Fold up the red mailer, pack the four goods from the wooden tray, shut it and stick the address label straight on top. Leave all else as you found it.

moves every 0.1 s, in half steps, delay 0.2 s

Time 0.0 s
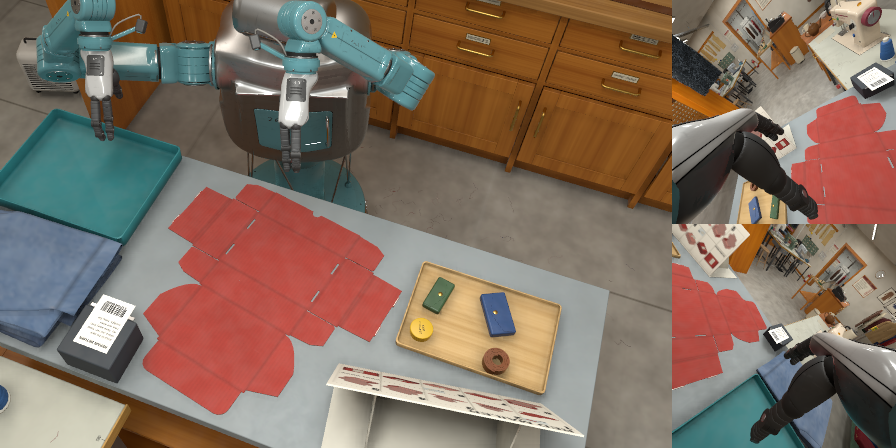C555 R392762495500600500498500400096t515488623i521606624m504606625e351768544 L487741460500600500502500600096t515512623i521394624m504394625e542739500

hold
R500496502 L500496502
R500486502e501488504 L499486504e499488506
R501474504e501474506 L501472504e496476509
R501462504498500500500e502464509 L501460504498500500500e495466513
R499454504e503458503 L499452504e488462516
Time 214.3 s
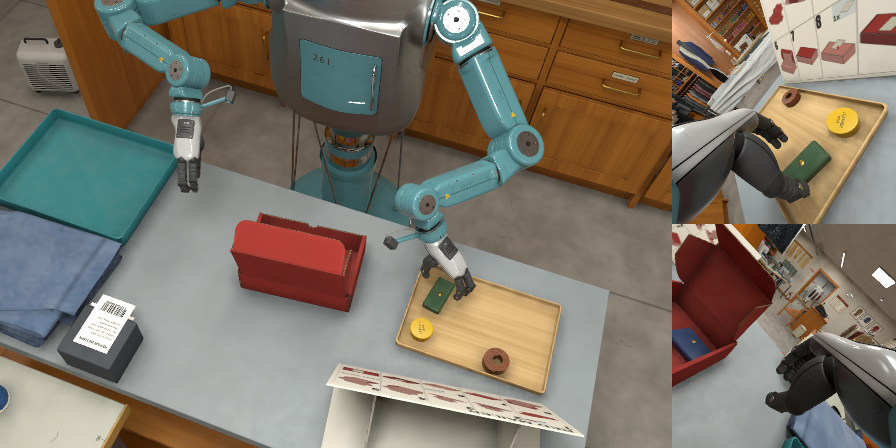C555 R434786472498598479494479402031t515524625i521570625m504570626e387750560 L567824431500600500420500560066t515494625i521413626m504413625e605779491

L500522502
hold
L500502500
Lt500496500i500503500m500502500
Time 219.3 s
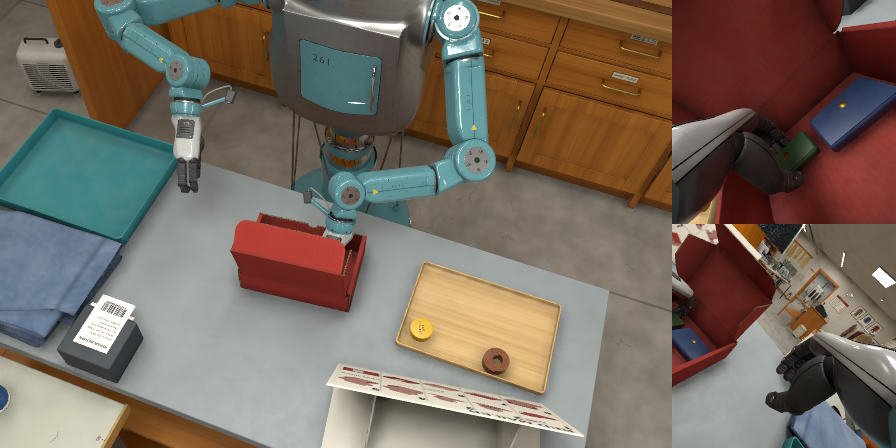C555 R434786472498598479494479402031t515524625i521570625m504570626e387750560 L504830439500600500524500597041t516480624i521424625m504425625e581783485

L506398526m500496500
L518394547500498498500e518464484
L552412551500484498500e535470492
L588438546500468500500e552484504
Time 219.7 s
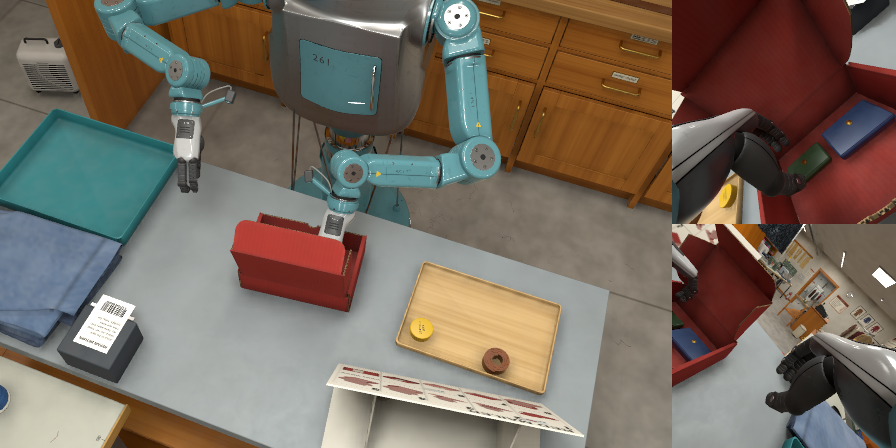C555 R434786472499598479494479402031t515524625i521570625m504570626e387750560 L506810444500600499523501597050t516486624i521420625m504420625e583777481

L616470532502454500500e570496517
L632492517502448499500e578498527
L636502497502446499500e581494532
L635506477500446498500e575490532
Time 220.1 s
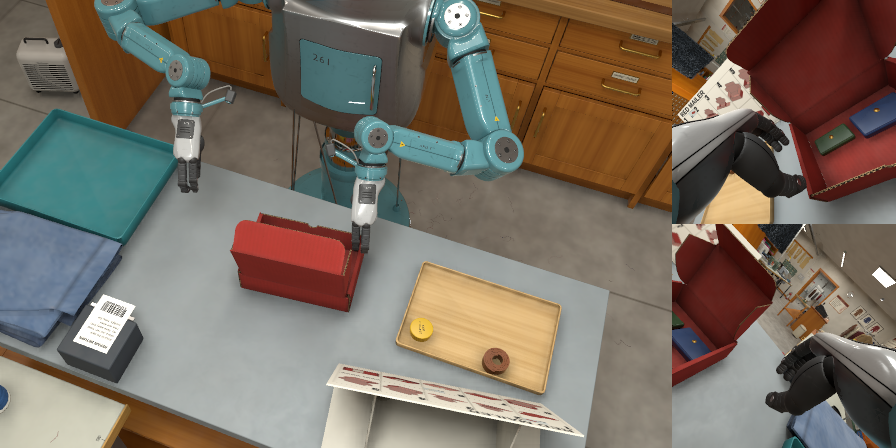C555 R434786472499598479494479402031t515524625i521570625m504570626e387750561 L529802451500600499494501600051t516486624i521420625m504420625e597775484

L622510445500450498500e560484525
L608512417500458498500
L595512401500464500500
L590512396500466500500
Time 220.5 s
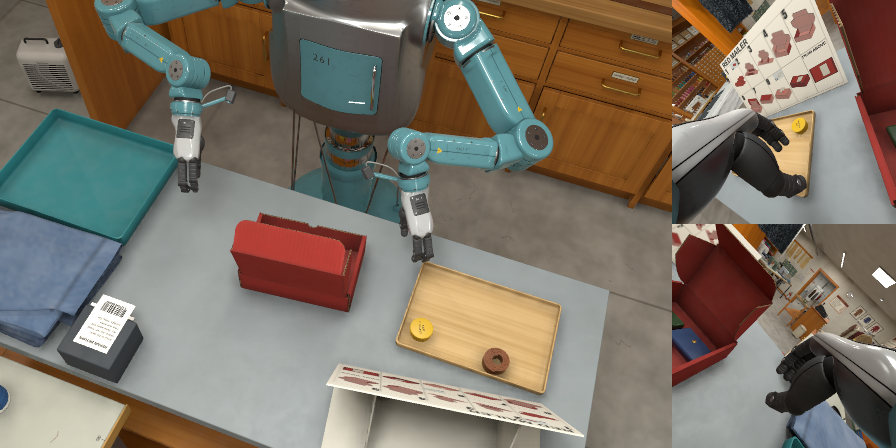C555 R434786472499598479494479402031t515524625i521570625m504570626e387750561 L555803439500600500459500591051t516486624i521420625m504420625e610771489

L589512394498466500500
L589512394498468500500
L587512393498468500500
L585512395498468500500e455478465
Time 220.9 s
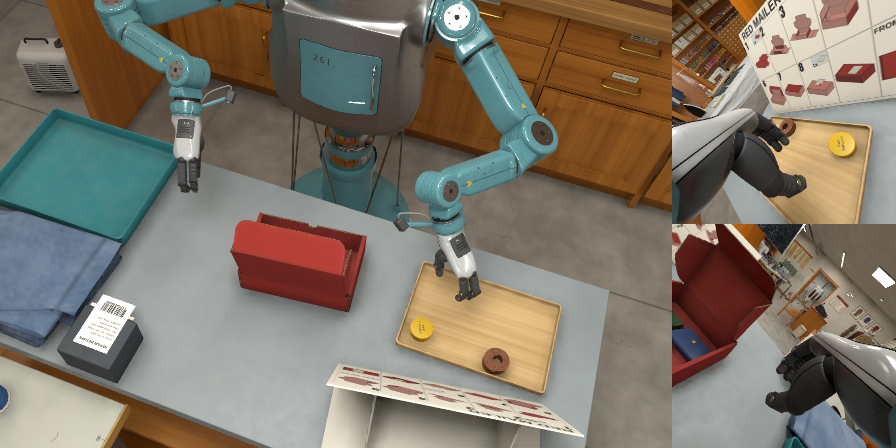C555 R434786472498598479494479402031t515524625i521570625m504570626e387750560 L573806417500600500437499578051t516486624i521420625m504420625e609769487

L576512407499472498500
L564510423497476497500
L553508432496480499500
L533504456496488499500
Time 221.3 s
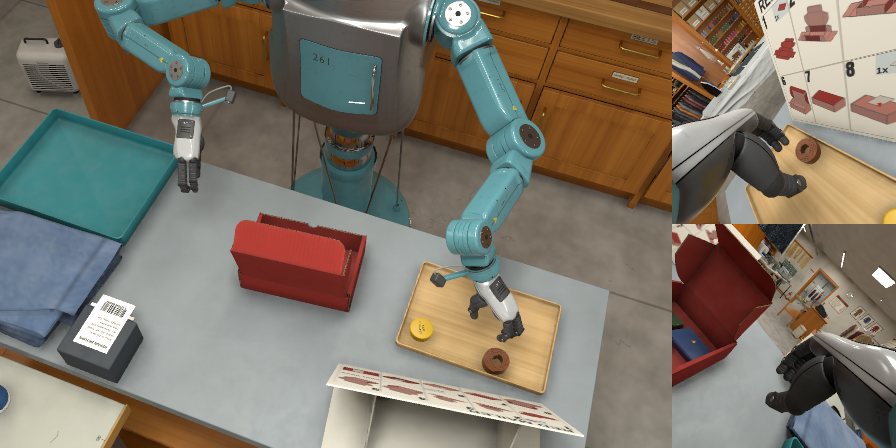C555 R434786472498598479494479402031t515524625i521570625m504570626e387750560 L591809395499600501421499561051t516486624i521420625m504420625e598764480

L512502482499496498500
L501500496
hold
hold
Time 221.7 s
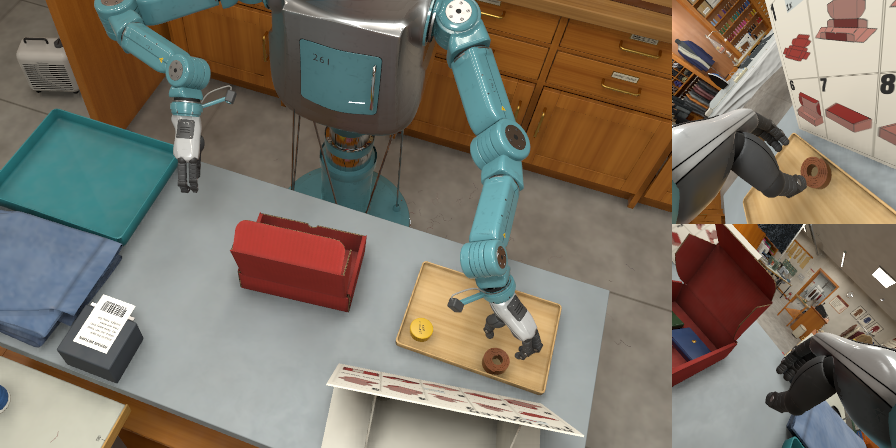C555 R434786472498598479494479402031t515524625i521570625m504570626e387750560 L594809391500600500419500558051t516486624i521420625m504420625e591761477

hold
L501542502t500505500i500496500m500496500
L503584503t500510500i500490500m500490500
L503590503t500511500i500489500m500489500
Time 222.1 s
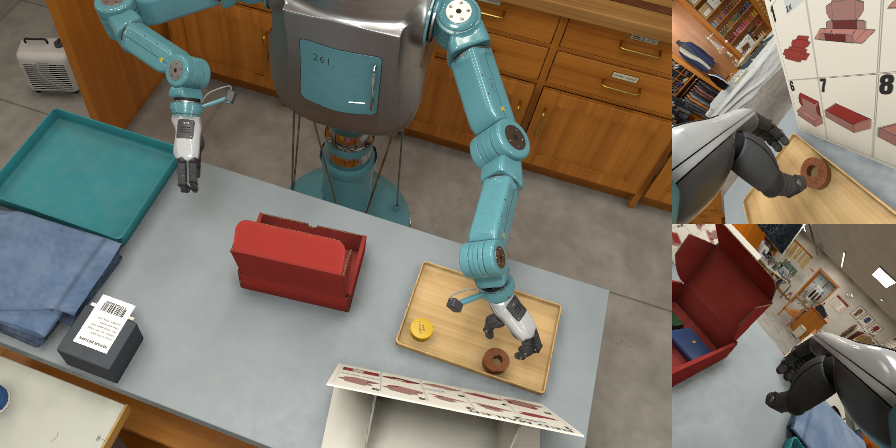C555 R434786472498598479494479402031t515524625i521570625m504570626e387750560 L594812391500600500419500559053t516487624i521419625m504419625e591763477

L500570500
L500552500
L500538500
L500522500
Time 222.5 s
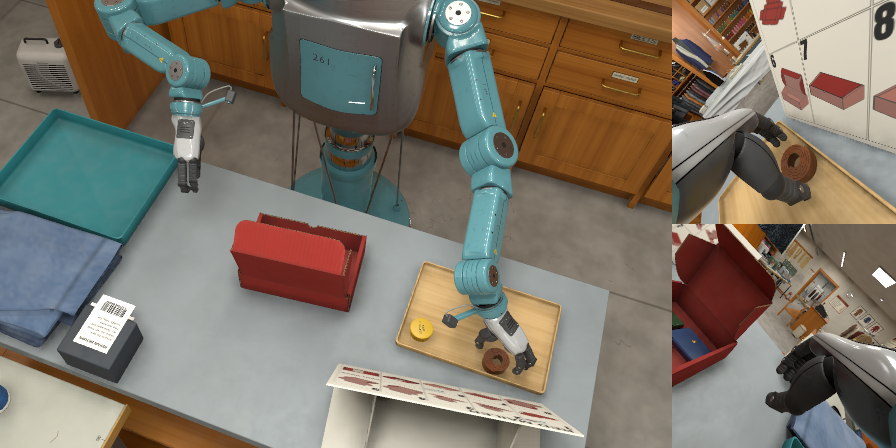C555 R434786472498598479494479402031t515524625i521570625m504570626e387750561 L594828391500600500419500558074t515497624i521409625m504409625e585767478

hold
hold
Lt500496500i500503500m500503500
Lt500494500i500505500m500505500
Lt500494500
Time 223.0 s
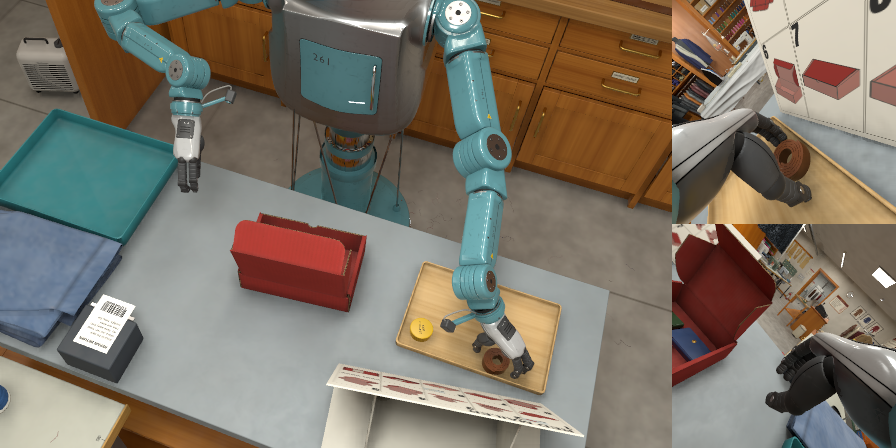C555 R434786472498598479494479402031t515524625i521570625m504570626e387750561 L594831391500600500419500559073t515497624i521409625m504409625e584768478

Lt500494500i500505500m500505500
Lt499495500i500505500m500505500
Lt499495500i500505500m500505500
Lt500496500i500505500m500505500
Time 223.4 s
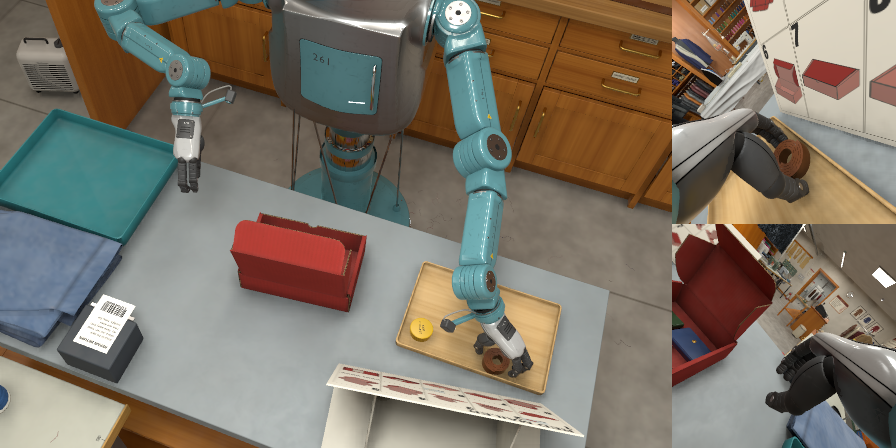C555 R434786472498598479494479402031t515524625i521570625m504570626e387750561 L594831391500600500419500559060t516490624i521415625m504415625e584768478

Lt500496500i500505500m500505500
Lt500496500i500505500m500505500
Lt500496500i500505500m500505500
Lt500501500i501500500m500505500
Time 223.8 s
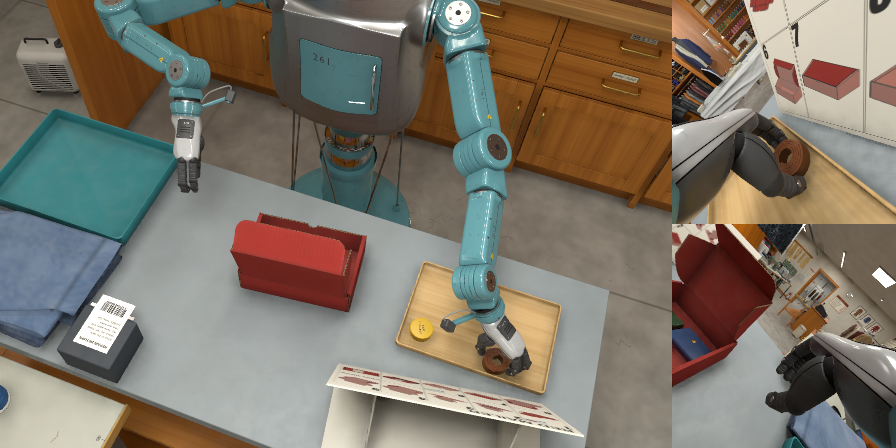C555 R434786472498598479494479402031t515524625i521570625m504570626e387750561 L594831391500600500419500559050t515486624i521420625m504421625e584768478

Li500501500m500499500
Lt501492499i500505499m500501499
L500494500t501483498i499510499m500503499
L498456501t501478497i500513498m500506499
L495416505500504500500t501480497
